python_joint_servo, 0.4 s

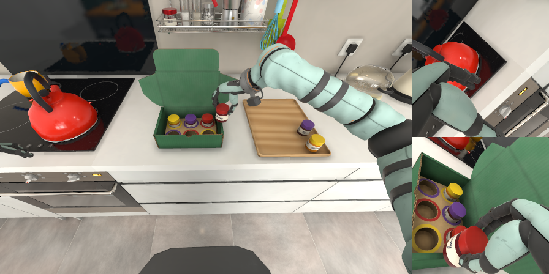R joints 74 52 -46 103 97 -76 33, 538 -71 1049, 8 9 -99, 62 78 12, 36, tips 13 15 105, 18 64 105, 4 64 105. L joints -30 73 54 131 107 -91 47, 329 450 1037, 0 0 -100, -100 0 0, 81, tips 13 10 103, 18 -89 104, 3 -89 105. Torso joints 242. Base. Head -2 42. Camera 142 -1 1365, 65 -2 -76, -3 -100 0
right.servo_j([1.284, 0.905, -0.800, 1.796, 1.701, -1.333, 0.580])
right.gripper.move(0.036)
right.move_thumb(0.013, 0.015, 0.105)
right.move_index(0.018, 0.064, 0.105)
right.move_middle(0.004, 0.064, 0.105)
left.servo_j([-0.522, 1.266, 0.949, 2.279, 1.871, -1.581, 0.820])
left.gripper.move(0.081)
left.move_thumb(0.013, 0.010, 0.103)
left.move_index(0.018, -0.089, 0.104)
left.move_middle(0.003, -0.089, 0.105)
torso.move(0.242)
base.move(0.000, 0.000, 0.000)
head.move(-0.030, 0.728)

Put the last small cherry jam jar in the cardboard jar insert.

right.servo_j([1.399, 0.701, -0.903, 1.746, 1.561, -1.351, 0.776])
right.gripper.move(0.021)
right.move_thumb(0.014, 0.032, 0.101)
right.move_index(0.017, 0.052, 0.103)
right.move_middle(0.003, 0.057, 0.104)
left.servo_j([-0.523, 1.265, 0.949, 2.281, 1.871, -1.581, 0.821])
